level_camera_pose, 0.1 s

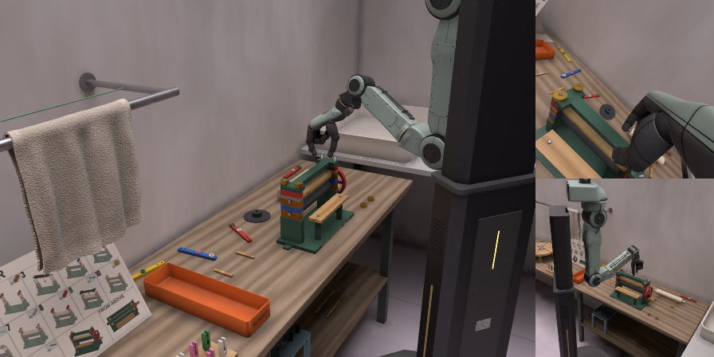R 168 584 1609, 1 100 1, -91 1 41, 21, tips 20 29 149, 20 84 150, 8 53 90, -13 48 80. Base. Camera 866, -1 39 92, 100 3 0
R542646652501600501409501541021t500500500i500500500m500500500r500500500 B500500500

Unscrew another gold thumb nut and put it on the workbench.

R530645641500600500404500527021i500500499r500500501
